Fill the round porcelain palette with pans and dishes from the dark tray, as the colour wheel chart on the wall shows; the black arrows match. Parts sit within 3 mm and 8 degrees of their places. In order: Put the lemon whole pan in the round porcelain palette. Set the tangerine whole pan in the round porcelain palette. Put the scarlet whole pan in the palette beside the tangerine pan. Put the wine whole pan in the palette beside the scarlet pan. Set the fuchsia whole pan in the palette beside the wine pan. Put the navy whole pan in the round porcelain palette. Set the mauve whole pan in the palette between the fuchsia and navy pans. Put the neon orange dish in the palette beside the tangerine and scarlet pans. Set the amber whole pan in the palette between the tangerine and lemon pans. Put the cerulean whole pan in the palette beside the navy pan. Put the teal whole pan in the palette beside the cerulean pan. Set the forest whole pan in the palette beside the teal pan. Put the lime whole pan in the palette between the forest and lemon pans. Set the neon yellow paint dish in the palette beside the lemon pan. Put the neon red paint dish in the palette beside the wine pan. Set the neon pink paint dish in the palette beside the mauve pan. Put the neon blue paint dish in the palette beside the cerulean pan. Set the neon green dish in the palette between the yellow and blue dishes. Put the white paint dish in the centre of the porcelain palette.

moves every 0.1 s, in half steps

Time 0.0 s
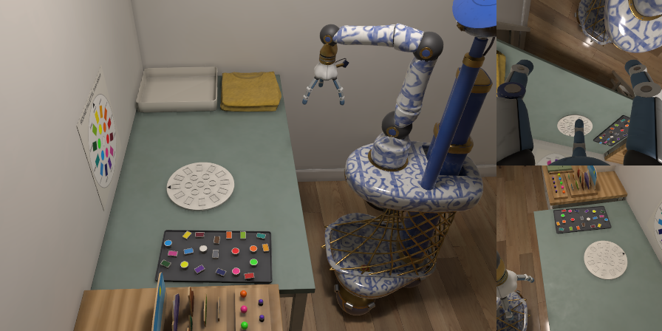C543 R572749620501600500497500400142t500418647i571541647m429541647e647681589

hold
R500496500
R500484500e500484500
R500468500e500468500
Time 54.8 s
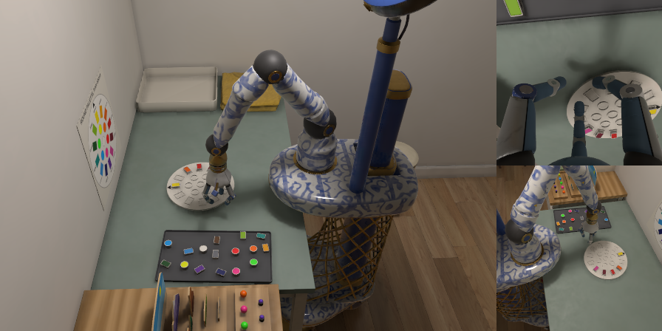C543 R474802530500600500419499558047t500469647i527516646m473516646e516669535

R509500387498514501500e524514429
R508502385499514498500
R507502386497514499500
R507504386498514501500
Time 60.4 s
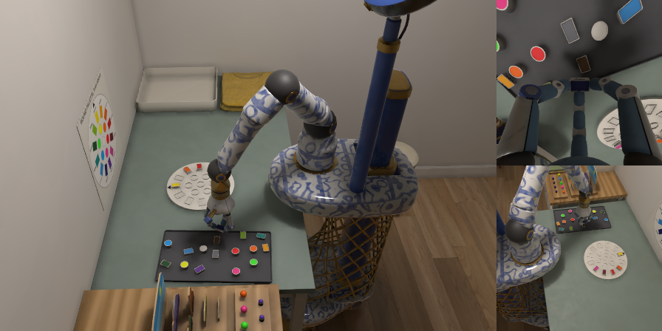C543 R477802505500600500441500580021t500476646i522513646m495503646e524673516

R496494610502498499500
R497498608
R497500608
R498502609
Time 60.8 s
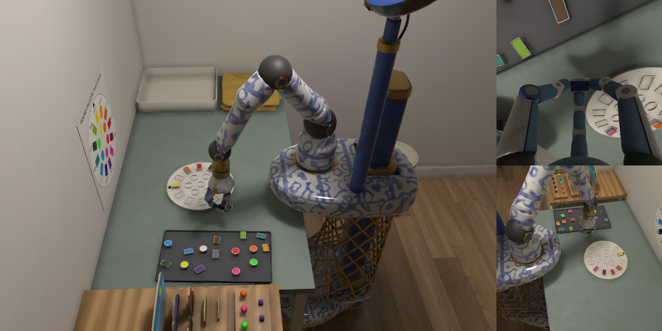C543 R477802528500600500440500580021t500476646i522513646m495503646e519669528

R498502609
R497508608
R497512605500498500500
R497516592
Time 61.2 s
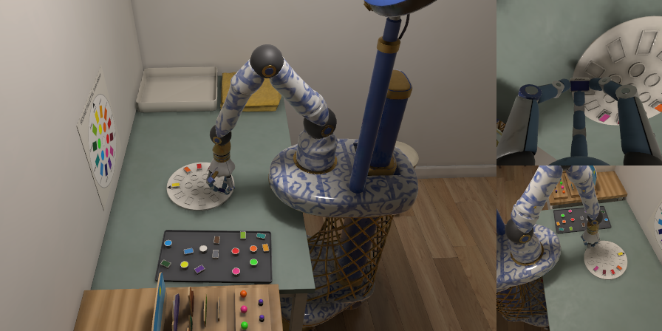C543 R476804551500600499439501579021t500476646i522513646m495503646e513668541

R497518575
R499522547
R500522521
R500514504
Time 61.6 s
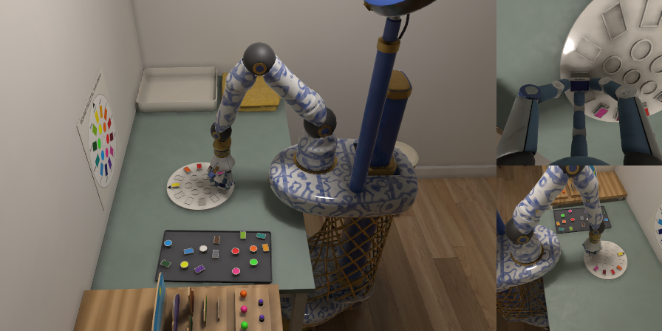C543 R476808559500600499439501579021t500476646i522513646m495503646e508670549

Ri493495497m503498498
R500500500
hold
R500500500
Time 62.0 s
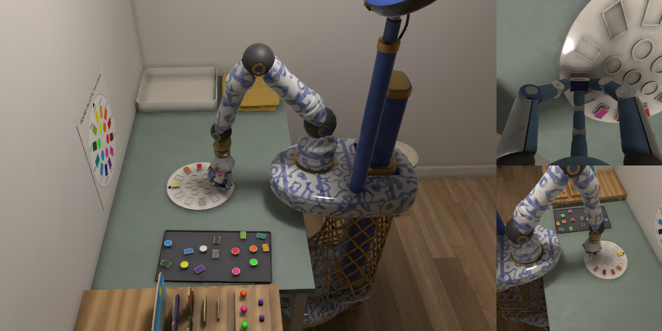C543 R476808559500600499439500579021t500476646i522513646m495503646e508671549

R500508500
R502518499
R500518500
R500512500t500503499i495496498
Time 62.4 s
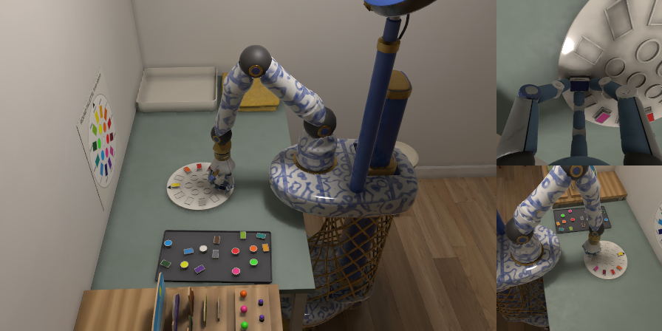C543 R476811559500600500439500579021t500476646i522513646m495503646e505673550

R500508500t500501499i498499499m501499499
Rt500499500i501500500m499500500
R500502500t500499500i501501500m499501500
Rt500499500i502501500m498501500
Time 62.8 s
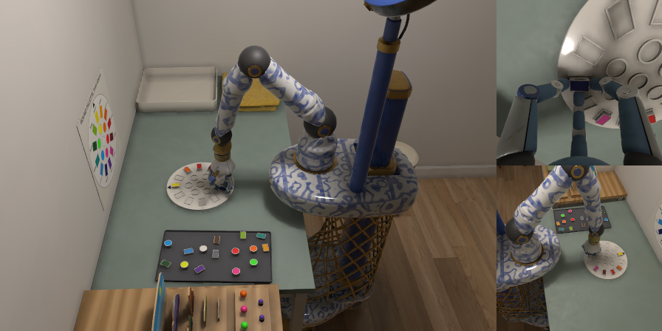C543 R476812559500600499439500579024t500474646i523513646m493503646e504673550

Rt500498500i503501500m498502500
Rt500495500i505503500m494504500
Rt500492500i509505500m486508500
Rt500494500i506503500m482510501
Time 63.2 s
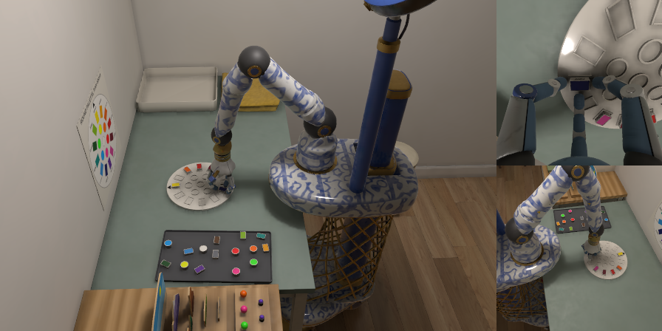C543 R476812559500600499439500579039t500468646i529517646m486508646e504673550

Rt500498500i502501500m485509501
R500498500t500501501i498499501m490506501
R500488500t500502500i497498500
R501476497t500501500
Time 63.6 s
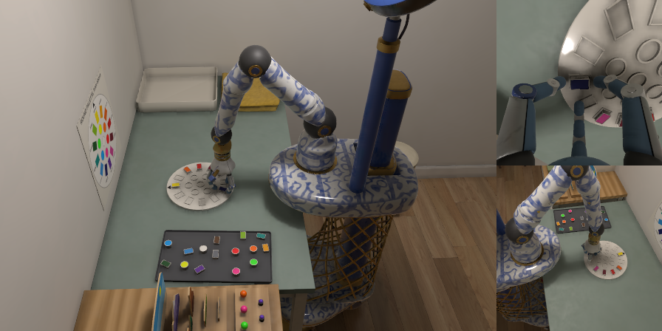C543 R476811559500600499439500579048t500468647i528516647m473515647e505673550

R497466479500494500500
R492462454502490499500t500503500i498499500m503499500
R485468426502486499500t500505500i496498500m505498500e533490440
R482478404500486500500e527500434
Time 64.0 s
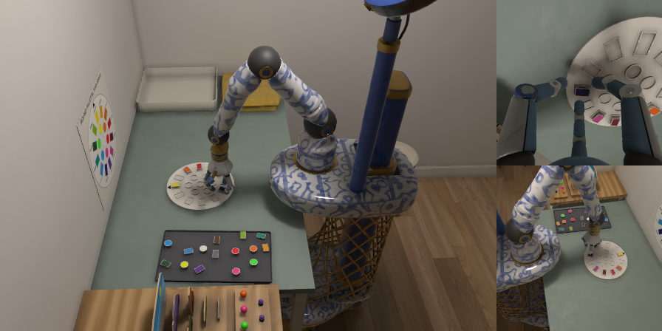C543 R475804550500600500434500575043t500471646i526515646m475515647e512669542

R481486394500484500500t500504500i496498500m504498500
R480490392500484500500t500501500i499499500m501499500
R481494394500484500500t500504499i495497499m505496498
R481496394497486499500t500501500i499499500m500499500
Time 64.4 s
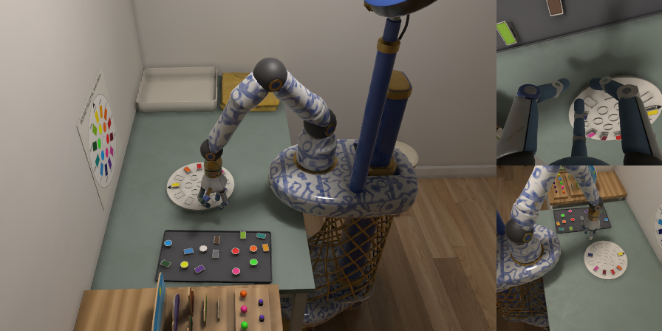C543 R470802525500600501425500566033t500475646i522513646m479512646e515671529

R481498394498486501500t500502499i497499499m503498499
R481500394500484500500t500499501i500500501m498501501
R483500393500484500500
R481502394498484501500
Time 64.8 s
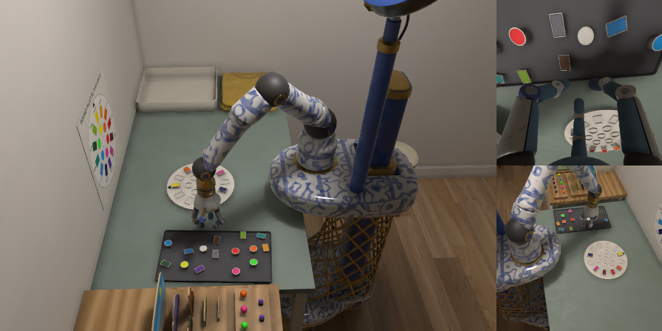C543 R465802502501600501418500558034t500475647i522513647m479512646e517677518

R481506394498486501500
R481508394498486501500
R481510394498484501500
R481512398498484501500
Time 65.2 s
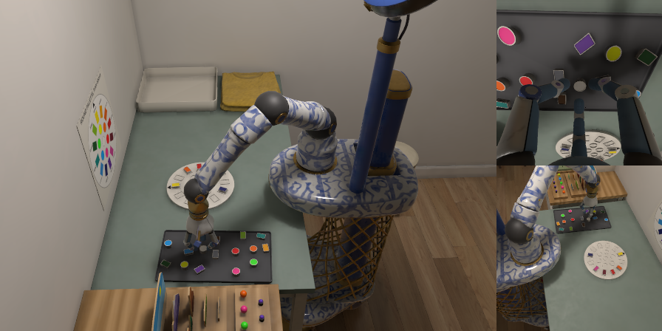C543 R462804483500600501413500550034t500475647i522513647m478512647e516686508

R484516410498484501500
R487518429498486501500
R492518454498488501500
R495518475
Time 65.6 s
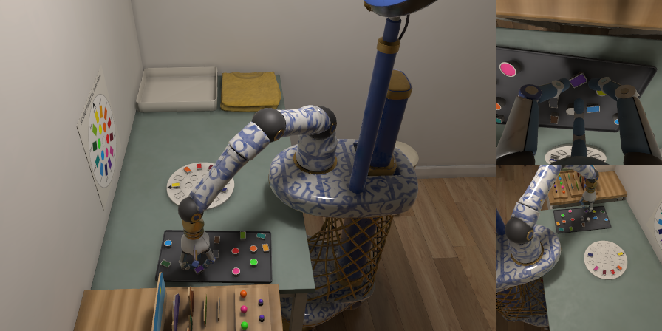C543 R459808467500600501408500540034t500475647i522513647m478512647e514695501

R497510490498496501500
hold
R500500500
hold
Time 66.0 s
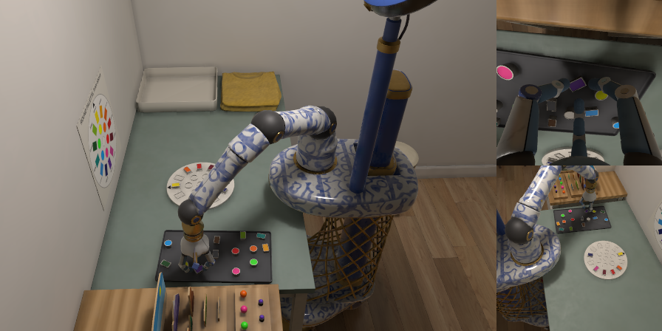C543 R458809466500600500408500539034t500475647i522513647m478512647e514697501

R500502500
R499512503500502500500
R499524503500504500500
R499526503
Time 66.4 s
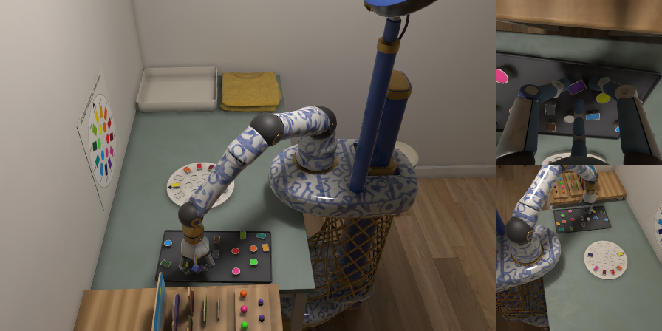C543 R458812466500600501409500540034t500475647i522513647m478512647e513698500

R500520500t500504500i497498500m503499500
R500512500t500506500i495497500m505498500
R500508500t500506500
Rt500506500i495497500m505497500
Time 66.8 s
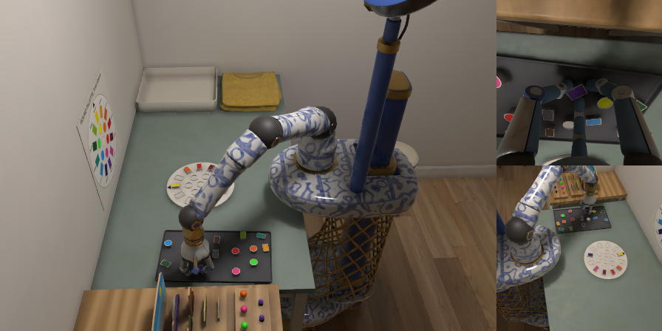C543 R458815466500600500409500540024t500480647i517510647m482511647e512700500

Rt500506500i495497500m504497500
Rt500501500i495497500m500499500
Rt500502499i498499499m502498499
Rt500506497i495497497m507496497
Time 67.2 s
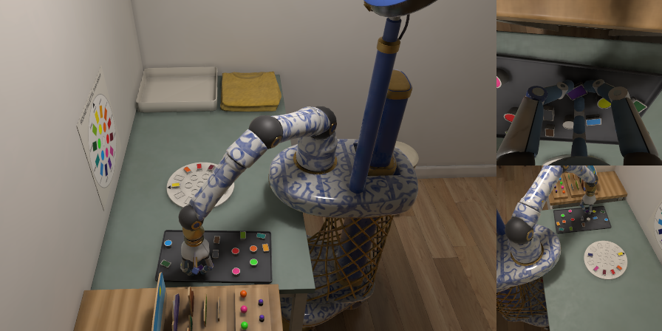C543 R458815466500600500409500540021t500482647i515509647m482510647e512700500

Rt500507497i494497496m508495496
Rt500506498i495497498m507496497
Ri496497498
hold
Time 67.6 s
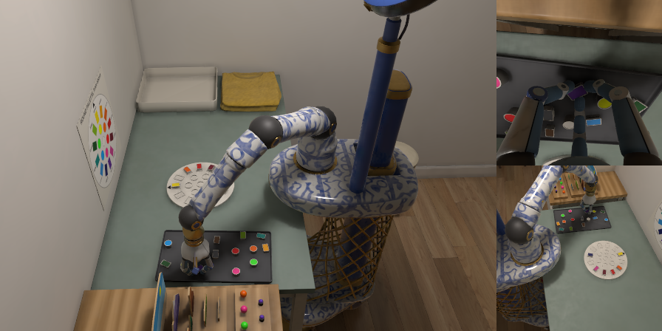C543 R458815466500600500409500540020t500483647i515508647m484510647e512700500

hold
R500496500
R500488500
R502476503
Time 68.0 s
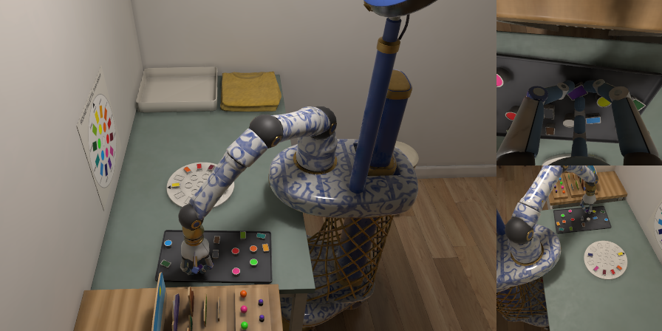C543 R458813466500600500409500540020t500483647i515508647m484510647e512700500

R504466523500504500500
R507460544499510498500
R511464572499512498500i495498498m505495498
R515472595502512499500
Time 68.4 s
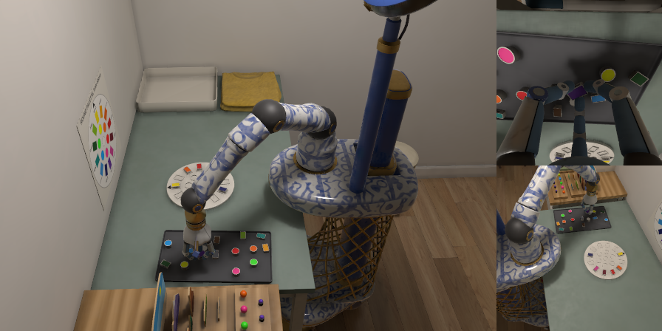C543 R460806477500600500411500546020t500483647i515509647m483510647e514691505

R515480607502514499500t500506497i494497497m506494497
R515484607502514499500i494496497m508494496
R515488607502514499500t500507497
R517490607502514499500
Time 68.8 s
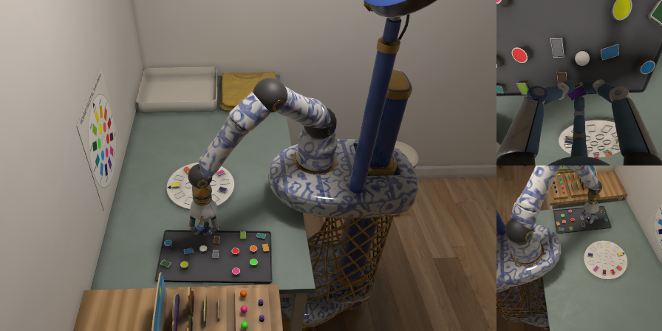C543 R464803500500600500416500555019t500483647i514509647m483510647e515680515

R517492607502514499500
R517494607500514500500
R517496607500512500500
R516496608502512499500e498480545
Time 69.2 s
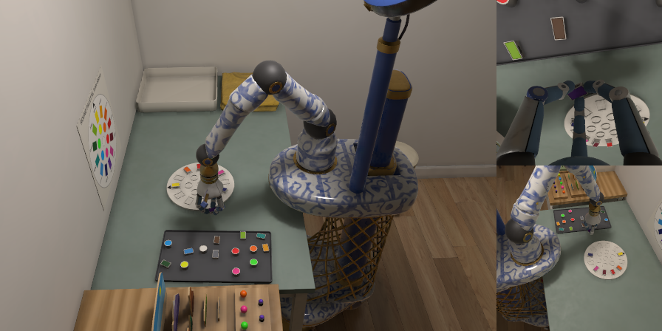C543 R468801522500600499422500562019t500483647i514509647m483510647e515673527

R515498607502514499500e495484544
R516500606502514499500e491486549
R517502607502514499500e488488553
R517506607502514499500e487492554
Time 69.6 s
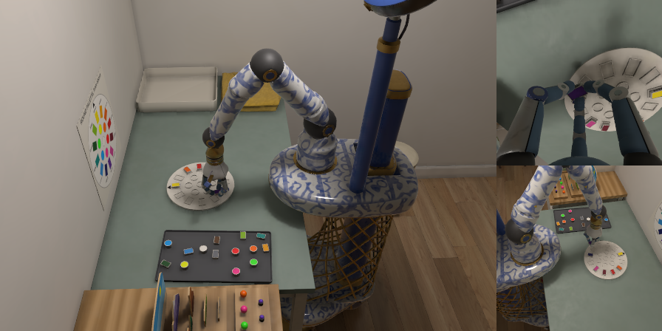C543 R471802542500600500428500569019t500483647i514509647m483510647e513669538

R516508606500514500500e485496555
R514512602500512500500e482500554
R514516589502512499500e480506550
R511520572502512499500e480510541
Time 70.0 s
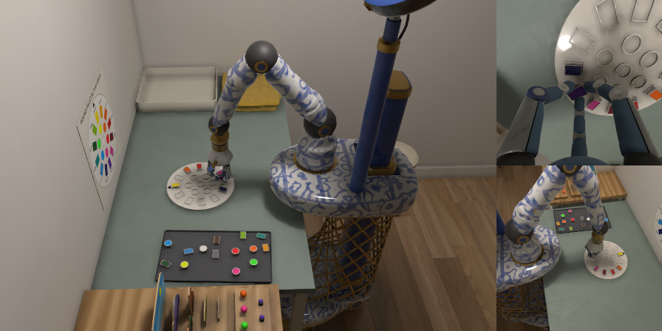C543 R474804563500600499435501576019t500483647i514509647m483510647e510669550

R507522544502510499500
R504520519
R500512504500502500500
R500504500
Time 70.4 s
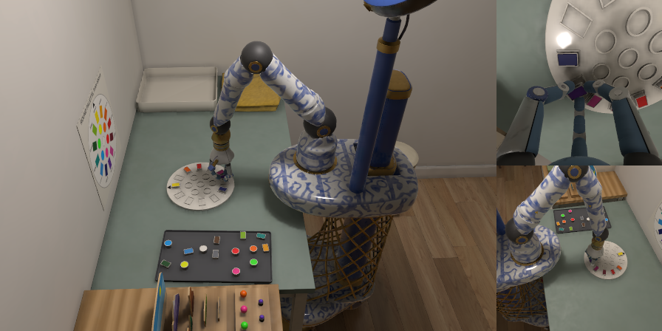C543 R475808569501600499438501579019t500483647i514509647m483510647e506672554

hold
R500500500
R500502500
R502510499
R503518498500502500500
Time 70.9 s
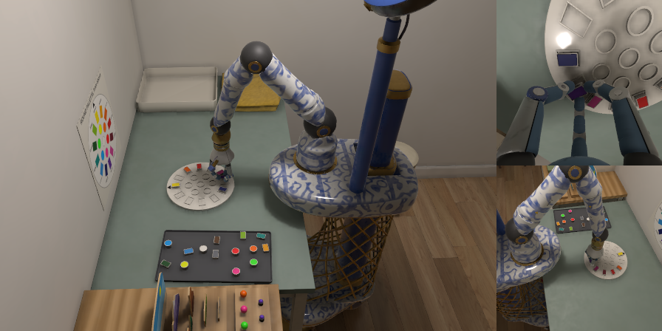C543 R476809569501600499438501579019t500483647i514509647m483510647e506672554

R502518499
R500512500t500505498i496497498m506495497
R500506500t500502499i499499499m502498499
R500504500t500499500i501500500m499500500
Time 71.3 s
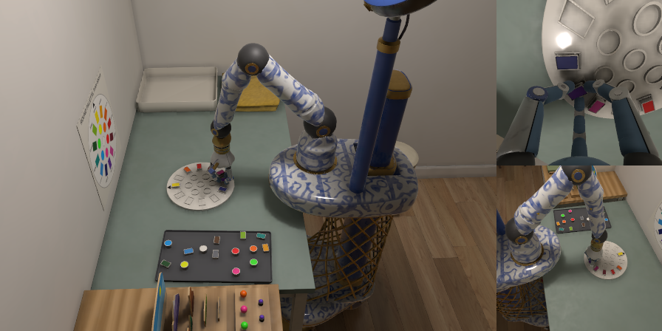C543 R476812569501600499439501579020t500483647i514509647m483510647e504674555

Rt500499500i501501500m499501500
R500502500t500498500i501501500m498501500
Rt500498500i502502500m497502500
Rt500494500i505503500m494503501
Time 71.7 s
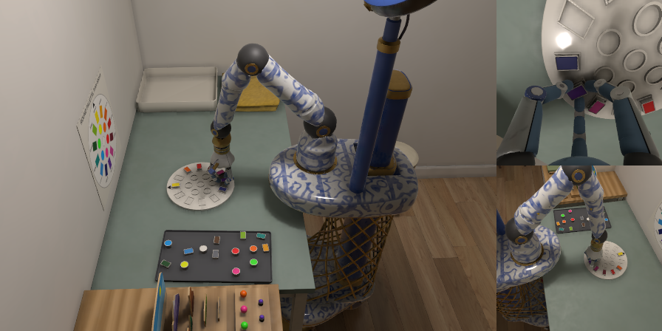C543 R476812569501600499439501579023t500480647i516510647m483511646e503674555

Rt500494499i505503500m493504500
Rm492504501
Rt500499500m498501500
R500496500m501499500
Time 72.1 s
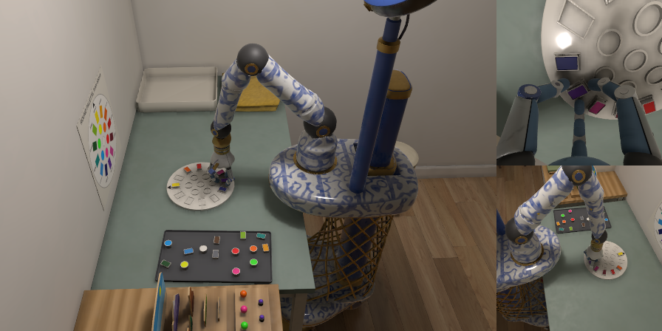C543 R476812569501600499439501579036t500475646i521512647m476514647e503674555

R500486500i501500500
R501474493
R502464471500498500500
R502460443500494500500
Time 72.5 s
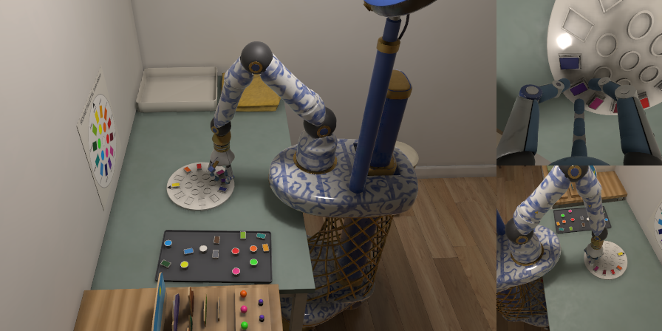C543 R476807566500600499439501579034t500475647i521512647m478513647e507671552

R504468415500492500500
R505480396500492500500
R512488387500494500500
R516492387500494500500
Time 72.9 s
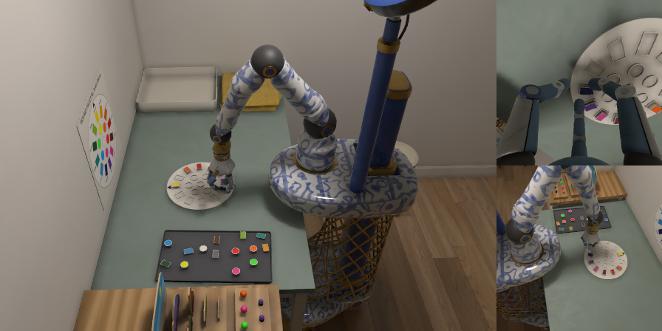C543 R477803546500600500435500576034t500475647i522512647m478513647e515668539

R522494389500494500500
R527496390500492500500
R536500392500492500500
R544502395498494501500
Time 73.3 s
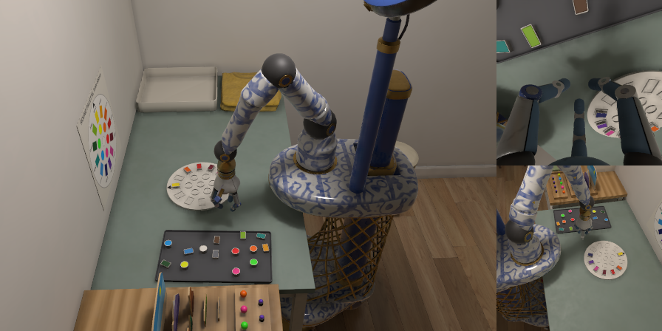C543 R482802523500600501431499572034t500475647i522512647m478513647e522668526

R549504396497494499500
R554506400499492498500
R558510403500492500500
R559512409498494501500
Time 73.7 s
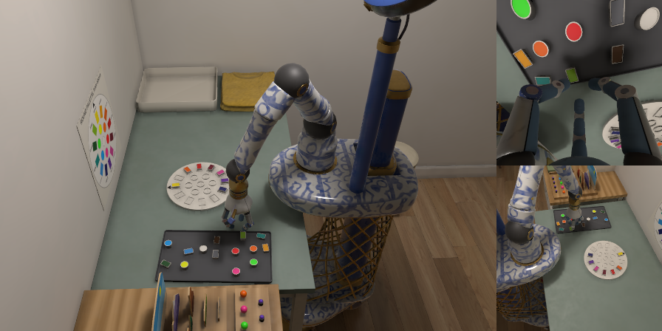C543 R492803504500600501428500569034t500475647i522512647m478513647e531670515

R555516423498494501500
R544520440499494498500
R530520460499494498500
R516518479
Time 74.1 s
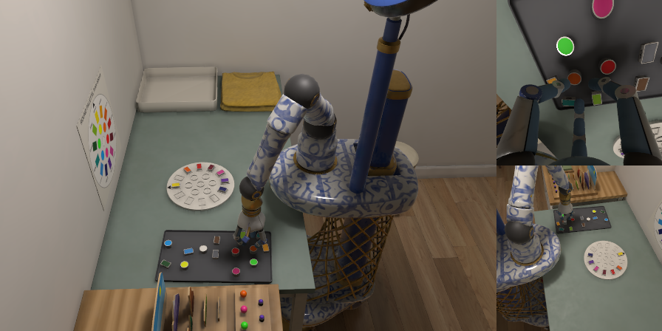C543 R503807488500600501425500566034t500475647i522512647m478513647e536673508

R507510492
hold
hold
R500500500
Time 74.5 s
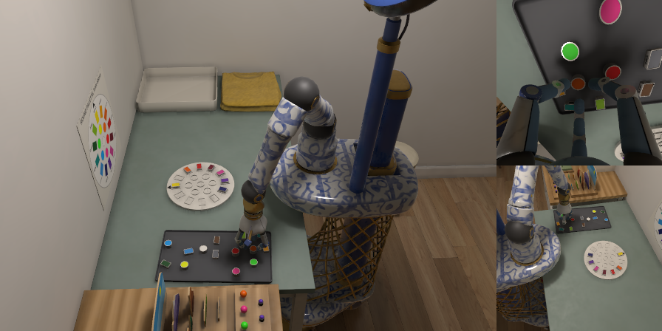C543 R504809487500600500424500565034t500475647i522512647m478513647e536674507

R501510497
R502520496
R501520497
R500514500t500504500i497498500m502498500
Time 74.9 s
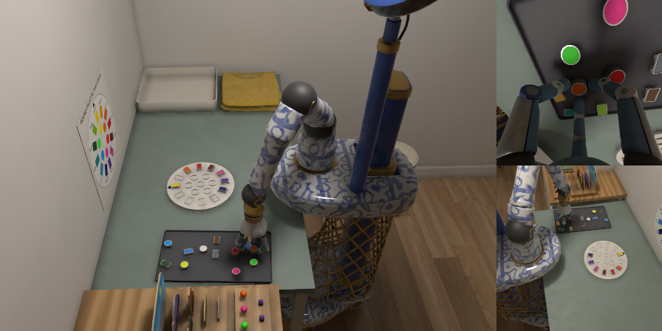C543 R504812486500600500424500565034t500475647i522512647m478513647e535676505

R500510500t500506500i495497500m504497500
R500506500t500506500m504497500
Rt500506500i495497500m505498500
Rt500506500i495497500m505498500
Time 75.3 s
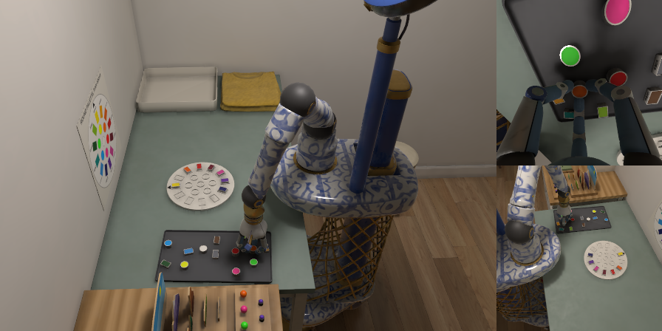C543 R504813486500600500424500565023t500482647i517510647m482510647e534677505

Rt500502499i498499499m501500499
R500500500t500504497i494497497m505497497
Rt500506496i492495495m508495495
Rm508495496
